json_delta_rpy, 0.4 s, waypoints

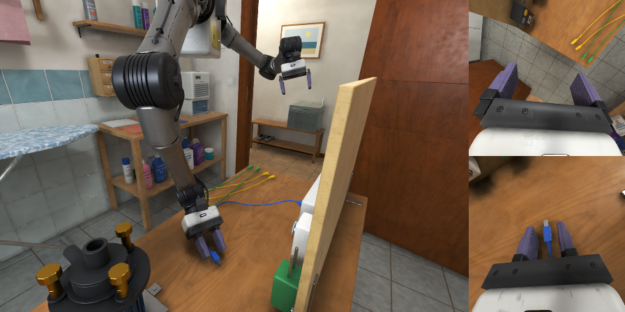R 160 -532 28, 50 -64 -58, -79 -62 0, 36. L 422 -2 394, 19 -33 -92, -94 20 -27, 94. Base. Camera 232 -956 462, -6 93 -37, 100 7 3

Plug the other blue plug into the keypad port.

{"right": {"position": {"x": 0.8, "y": -1.0, "z": -4.5}, "rotation": {"roll": 0.0, "pitch": 0.5, "yaw": 0.0}, "grip": 0.00}, "left": {"position": {"x": 0.0, "y": -0.1, "z": 0.1}}}
